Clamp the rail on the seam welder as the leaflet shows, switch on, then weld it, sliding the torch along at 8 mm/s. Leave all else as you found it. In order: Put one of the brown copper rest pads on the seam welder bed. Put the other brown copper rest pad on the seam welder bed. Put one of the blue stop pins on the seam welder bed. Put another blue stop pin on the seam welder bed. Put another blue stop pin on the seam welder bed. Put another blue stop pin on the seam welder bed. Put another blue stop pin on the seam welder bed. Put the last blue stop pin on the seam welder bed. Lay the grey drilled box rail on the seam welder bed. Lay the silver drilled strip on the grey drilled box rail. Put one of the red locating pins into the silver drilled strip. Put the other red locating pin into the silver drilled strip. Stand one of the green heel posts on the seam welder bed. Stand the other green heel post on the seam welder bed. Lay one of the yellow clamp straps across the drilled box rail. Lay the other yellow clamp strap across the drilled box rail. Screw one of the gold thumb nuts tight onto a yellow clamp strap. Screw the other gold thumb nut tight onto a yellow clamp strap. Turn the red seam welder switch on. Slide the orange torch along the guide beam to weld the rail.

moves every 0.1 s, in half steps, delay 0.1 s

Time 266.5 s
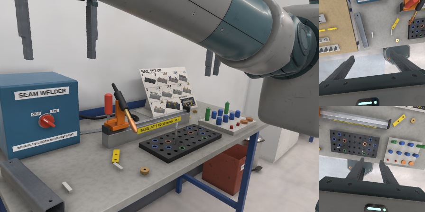C516 R563539510500600500571500571055e634470553 L446514380500600500571500571128e472475304

R604586561
R604586561
R604586561
R604586561
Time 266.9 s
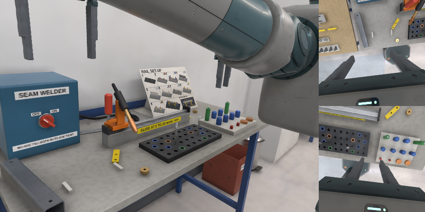C516 R580553520500600500571500571055e655482555 L446514380500600500571500571128e472475304

R604586561
R604584561e627554464
R604584561e623548457
R604584561e616544451
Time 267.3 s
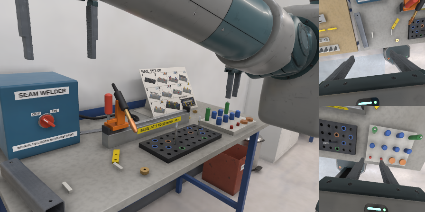C516 R599569532500600499571500571055e682495550 L446514380500600500571500571128e472475304

R603586559503502501500e609540446
R602586560
R595588557
R585588548
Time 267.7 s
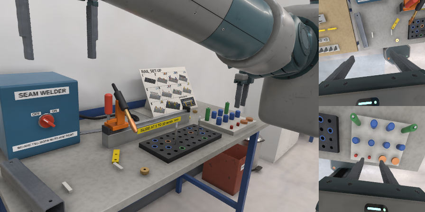C516 R613582541500600500571500570055e695500543 L446514380500600500571500571128e472475304

R560582533
R535572519
R514548507
R505524502
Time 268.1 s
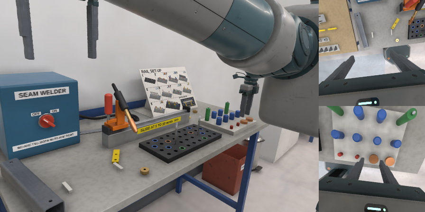C516 R623595546500600500571500570055e704503537 L446514380500600500571500571128e472475304

hold
hold
hold
hold
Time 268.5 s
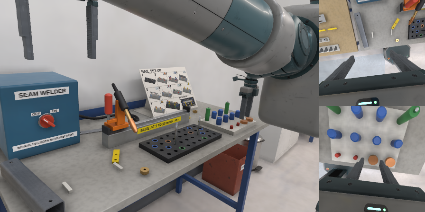C516 R623597546500600500571500570055e704504537 L446514380500600500571500571128e472475304

hold
R502496499
hold
hold
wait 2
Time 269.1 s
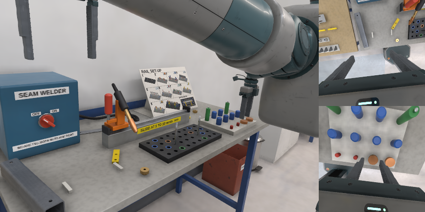C516 R623597546500600500571500570055e704504537 L446514380500600500571500571128e472475304

R505516502
R507532506
R507542506
R504540503
R503528501
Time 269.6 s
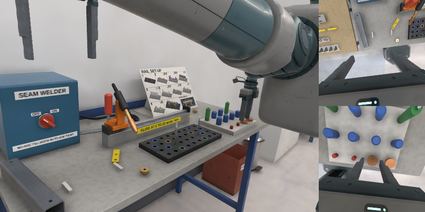C516 R624602547500600500571500570055e703505538 L446514380500600500571500571128e472475304

hold
hold
R501500497500500500500
hold
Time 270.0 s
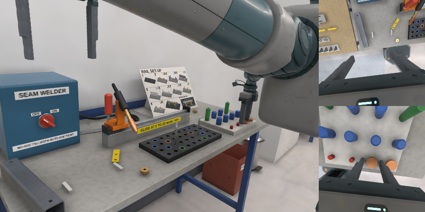C516 R624605547500600500571500570055e702505538 L446514380500600500571500571128e472475304

hold
R502498499500500500460
R502498499500500500460
R502498499500500500460
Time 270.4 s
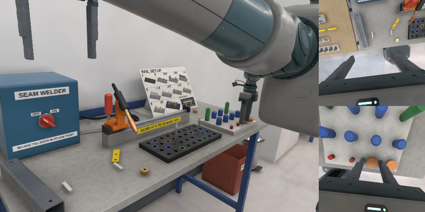C516 R624605547500600500571500570040e702505539 L446514380500600500571500571128e472475304

R502498499500500500490
R502490499500500500490
R502476499500500500490
R502460499
R501448497
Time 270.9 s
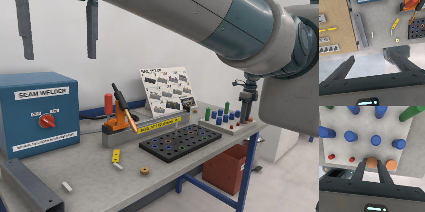C516 R624604547500600500571500570039e702505538 L446514380500600500571500571128e472475304

R498432496
R494414496
R475410490
R447426477
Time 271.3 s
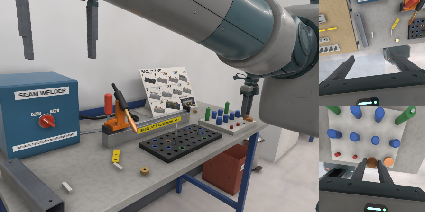C516 R623592547500600500571500570039e705503536 L446514380500600500571500571128e472475304

R414454463e421482553 Le499498503
R390476455e387480569
R376490448
R371494446
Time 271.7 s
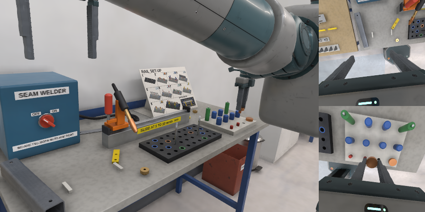C516 R612585543500600500571500570039e695501543 L446514380500600500571500571128e472475304

R369498443
R369498443e341492551
R367498444e341494542
R367496444e343492532
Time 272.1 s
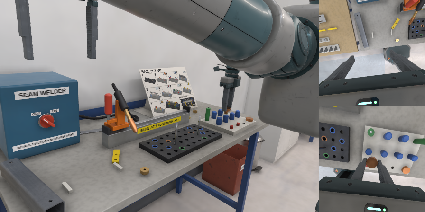C516 R587584533501600500571499570039e664499556 L446514380500600500571500571128e472475304

R368496445e337496520
R370496444e341496511
R370498444e343502501
R370498444e351502493
